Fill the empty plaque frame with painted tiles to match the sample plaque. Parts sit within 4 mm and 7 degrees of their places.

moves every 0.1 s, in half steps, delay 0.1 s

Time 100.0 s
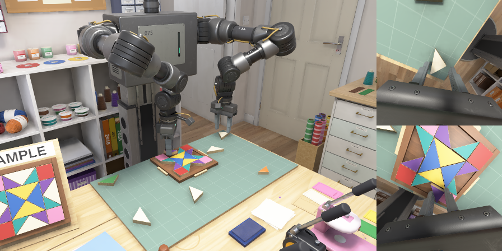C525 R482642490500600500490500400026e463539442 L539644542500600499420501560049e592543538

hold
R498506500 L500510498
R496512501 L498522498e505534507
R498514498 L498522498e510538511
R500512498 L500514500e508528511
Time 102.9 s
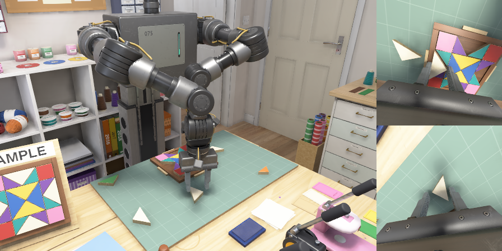C525 R508644435500600500402500479049e455543438 L508642494500600500423500436038e558544512

hold
hold
hold
hold
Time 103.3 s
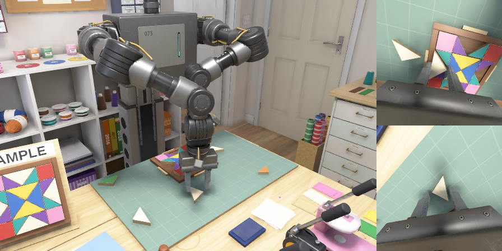C525 R508644435500600500402500479049e455543438 L508642494500600500423500437038e558544512

R501500504 L502500502
L502500502
hold
hold
R500510500 L500506500
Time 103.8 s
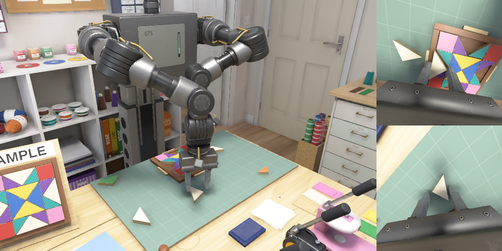C525 R508644435500600500402500479049e455543438 L508642494500600500423500437038e558544512

R500520502 L500512500500498500500
R500520502 L500512500
R500514500 L498510498
R500508500 L498508498
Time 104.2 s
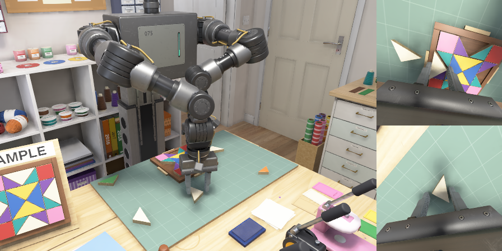C525 R508647436500600500402500479049e456546438 L508644494500600500423500436038e558545512

R500504500500500500484 L498506498500500500510
L498502500500500500504
L500500500
hold
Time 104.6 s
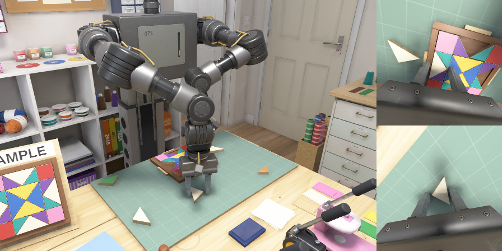C525 R508648436500600500402500479045e456546439 L508646494500600500423500436048e557546512

hold
hold
R500496500500500500494 L500498500
R500478500 L500488500
R497460505 L502478502500498500507
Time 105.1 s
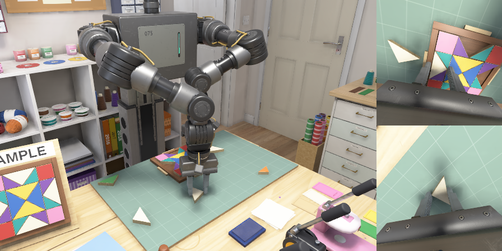C525 R508648436500600500402500479038e456546439 L508645493500600500423500436042e557546512

R484458527500492500500 L512480510500478500500
R468468554500482500500 L524488520500454500500
R449482583500470500500e467474487 L540496532500426500500e524504510
R436494606500462500500e474482488 L551500540500406500500e558510531
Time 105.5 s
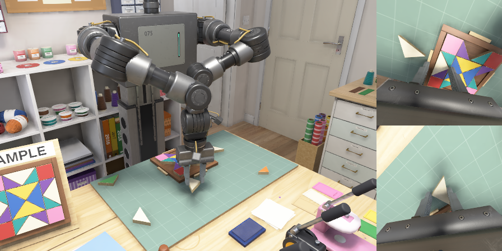C525 R504640441500600499404500472038e452540436 L511642495500600500435500424049e561544513

R426500619500458502500e483492493 L558500545500396502500e572518545
R430502615502460502500e496502499 L556502544500398502500e562518543
R443508595502466502500 L546508535500416500500
R457516570502476502500 L532514525500438500500
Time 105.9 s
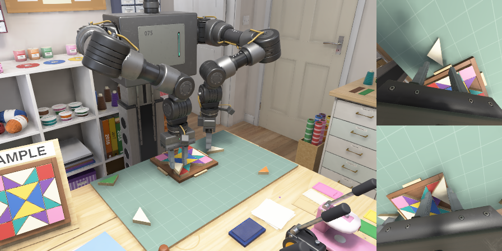C525 R490640465500600499416500446038e448538435 L522642504500600500503500400049e574547521

R477514534500488500500 L516510512502468500500
R492508511500496500500 L507504503
L500502500
hold
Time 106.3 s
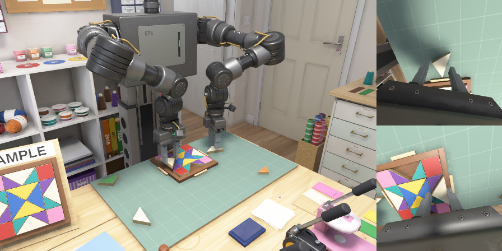C525 R484642474500600500423500436038e450541436 L527644508500600500532500405049e579550525

L500500500
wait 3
R500500498
hold
hold
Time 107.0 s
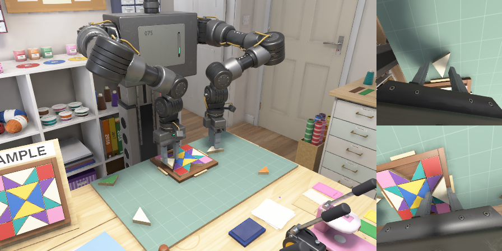C525 R484642474500600500423500437038e450541436 L527644508500600500531500405049e579550525

L500500498
hold
L498500500
R500504500 L498506502
R500510500 L500516502
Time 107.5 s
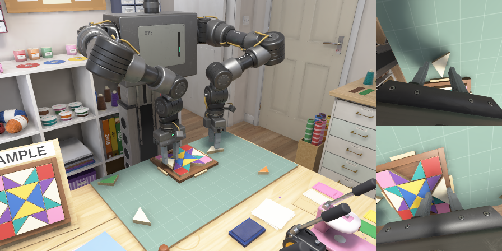C525 R484642474500600500423500437038e450541435 L527644507500600500531500405049e578550525

R500512502 L500522500
R502512502 L500518500
R502510502 L500512500
R500506502
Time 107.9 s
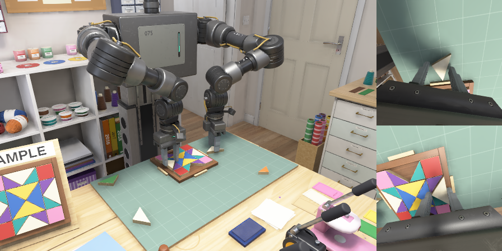C525 R484645474500600500423500436038e450543436 L527648508500600500531500405049e578553525

R500502502500500500510 L498502500498500500485
R500500502500500500504
L500500500
hold
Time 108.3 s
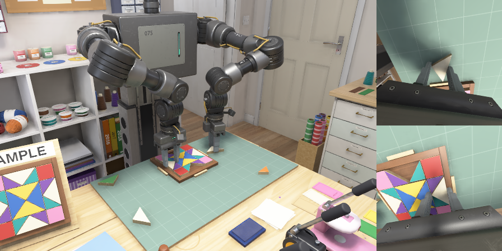C525 R484645475500600500423500436043e451544436 L526649508500600500531500405038e578554525

R500494500 L500488500
R500482500 L500466500500500500494e497464494
R496478487500500500507 L495456493500498500500e490448487
R488486461500502500500 L487462480500494500500
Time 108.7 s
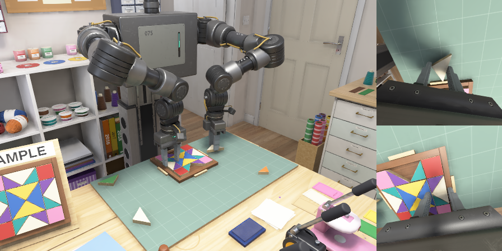C525 R485644475500600500423500437042e450542436 L527645507500600499531499405038e578550525

R478494429500504500500 L478476463502488500500
R469498398500506500500 L469488444502484500500
R464500382500508500500e415486477 L463498435500482500500
R463500374500508500500e420482483 L461500433498480500500
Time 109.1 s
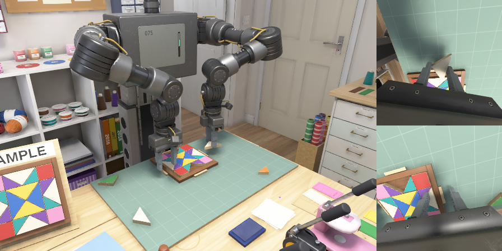C525 R481642461500600500421500439049e438540431 L522640500500600500539500408038e573545520

R466498378500508500500 L463500437498480500500
R464498378500508500500 L463500437500480500500
R464498378500506500500 L463500435500482500500
R463500374498508500500 L463498433498482500500
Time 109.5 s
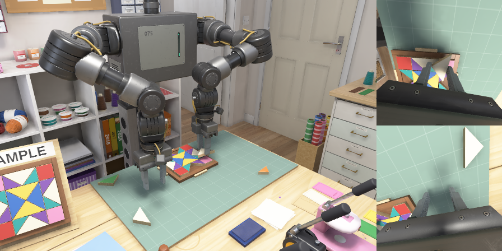C525 R473642434500600500418500443049e423537429 L514640486500600500552500415038e562546514

R467504388498508500500 L466504441498482500500
R476510417 L474514456498486500500
R486512450498502500500e493522497 L486516474498492500500
R497508480
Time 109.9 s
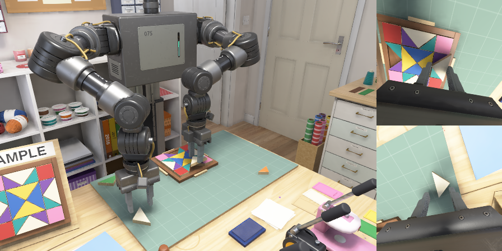C525 R466643410500600501415500447049e418539428 L507641473500600500563500422038e550548509

L500502500
hold
hold
hold
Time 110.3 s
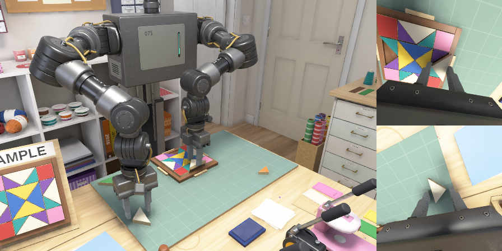C525 R465644407500600500415500448049e418541428 L506642472500600499564500423038e549549508

R500512502 L500506500
R500522502 L498512500
R498522502 L498514502
R500514500 L498512502
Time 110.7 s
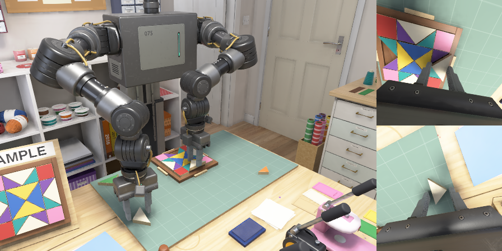C525 R465646407500600500415500448049e418543428 L506644472500600499564500423038e548550508

R500508500 L498508502
R500504502500500500485 L498504502500500500510
L498500502500500500504
hold
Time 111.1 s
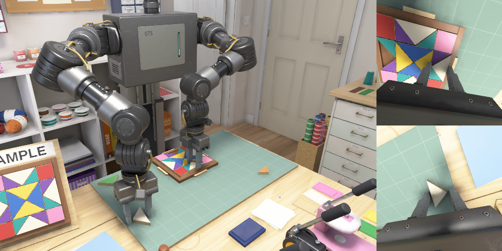C525 R465649408500600500415499448049e419544428 L506646472500600500563500423038e548552508

hold
R500496500 L500498500
R500478500500500500494 L500488500
R501458506500498500500 L503478504500502500500e501478496
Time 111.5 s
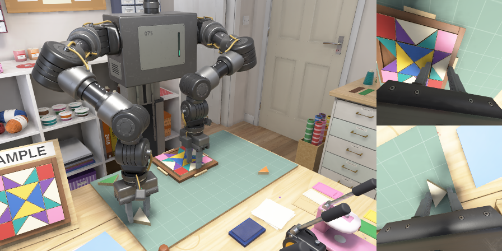C525 R465649408500600500415499448038e419544428 L505645472500600500563500423042e548552508

R507456529500486500500 L512474514500512498500
R514466561500468500500 L523472531500528500500
R524480595500446500500 L540464546500544500500
R531494625502432500500 L552456558502558500500
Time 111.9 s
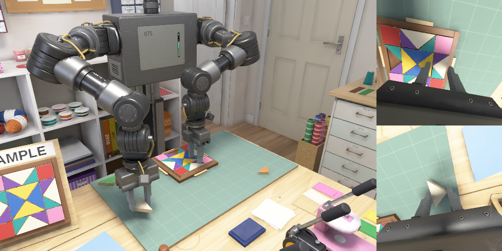C525 R466640414500600499421500438038e417538428 L508640475500600499555499417042e552546509

R535500638502426500500e541486503 L555452566502564500500
R534500636500426500500 L553452566500564500500
R533500637500424502500 L553450566500564500500
R533502639502424502500 L555452566502564500500
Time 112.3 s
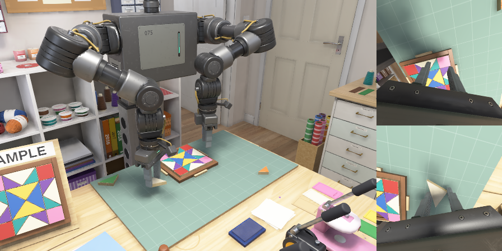C525 R473640442500600499464499407038e425535429 L519630489500600499513499401042e567535517

R533500637502424500500 L555452564502564500500
R533500637502424500500 L555452564502564500500e558446557
R532500635500426500500 L555450564502564500500
R532500631500428500500e625506560 L553452564502562500500
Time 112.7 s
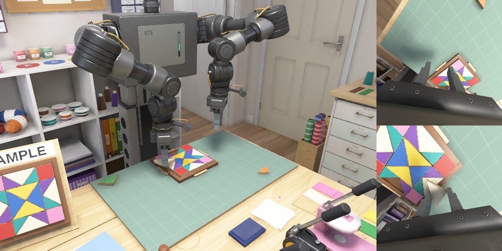C525 R480640471500600500521500402038e446537434 L531620503500600499466499406042e580525528

R526508609500442502500 L543460552502550500500
R519516578500458502500 L530472538502536500500
R508514539502478500500 L515486518502520500500
R500506510
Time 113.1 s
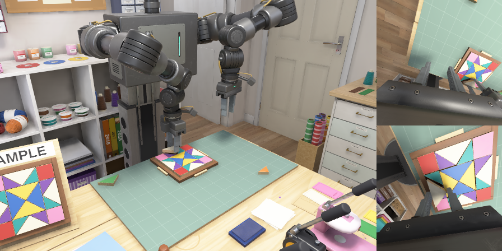C525 R486641495499600499561500421038e469540446 L540611514500600500433500426042e589517540

R498502498
R500500498500500500500
hold
hold
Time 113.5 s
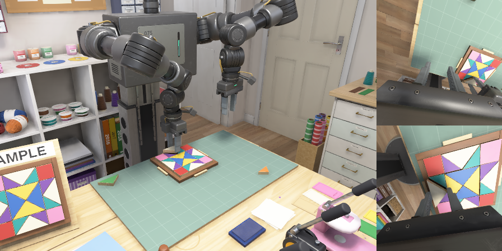C525 R486642496500600500563500423038e470541447 L541611514500600500431500428042e589516541

L500500502
R498502500
R498506500
R500512502
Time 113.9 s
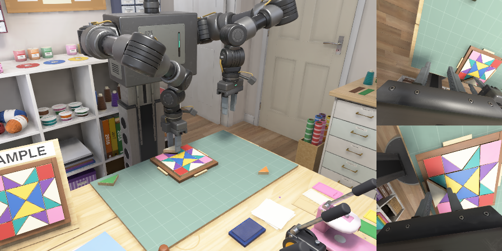C525 R486642496500600500563500423038e470541447 L541611515500600500431500428042e589516541

R502512500 L500500500
R502510498
R502508498
R502504498500498500510
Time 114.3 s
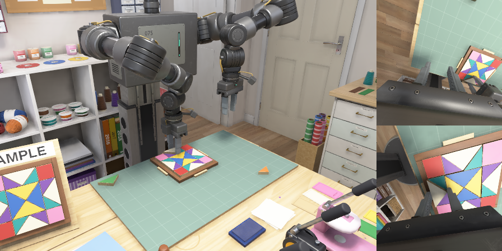C525 R486645496500600500563500423038e470543447 L541611515500600500431500427042e589516541

R500502500500498500504
R500498500
R500488500
R497476496500504500500
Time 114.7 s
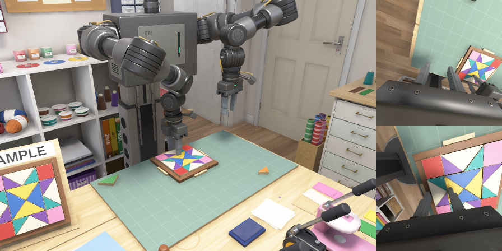C525 R487645496500600500564500423042e470544447 L541611515500600500431500427042e589516541

R489468480500514500500
R481462457500526500500
R467450433500542500500
R457436412500556500500e392432447
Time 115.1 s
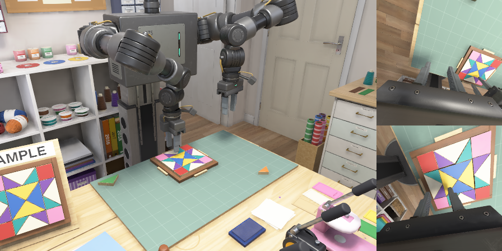C525 R485639491500600500556500417042e465538444 L541611515500600500431500427042e589516541

R454428402500562500500e377424453
R453426400500564500500e371426464
R452428405500562500500e373436478
R455430408500560500500
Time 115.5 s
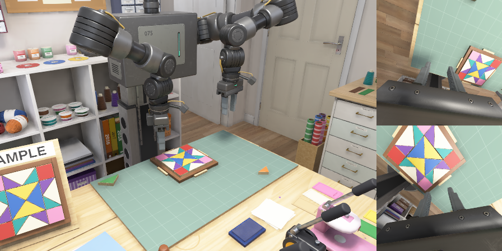C525 R475624471500600500514500401042e439522434 L541611514500600500431500428042e589516541

R463442425500550500500
R475458443500536502500
R487478470498518502500
R498494490498506500500
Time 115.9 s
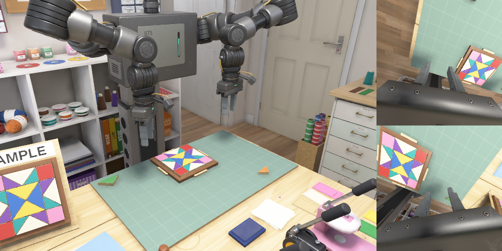C525 R467611454500600500477501403042e417514432 L540611514500600500431500427042e589516541

hold
hold
R498500500
hold
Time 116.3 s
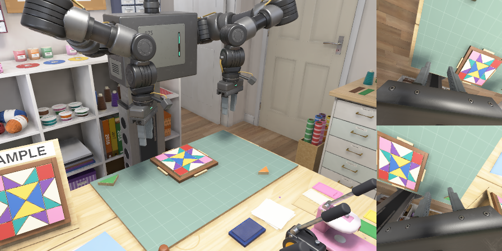C525 R467611453500600500474500403042e416513433 L541611515500600500431500427042e589516541

hold
hold
hold
hold
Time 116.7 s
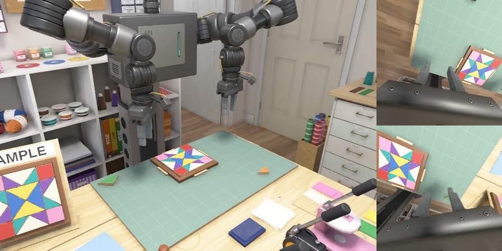C525 R466611453500600500474500403042e416513433 L541611514500600500431500428042e589516541

hold
hold
hold
hold
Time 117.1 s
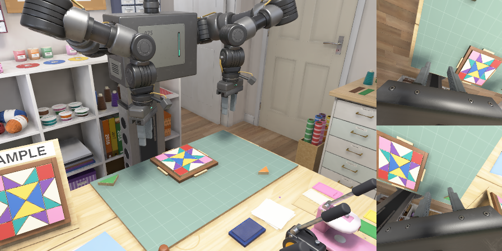C525 R466611453500600500474500403042e416513433 L541611514500600500431500428042e589516541

done
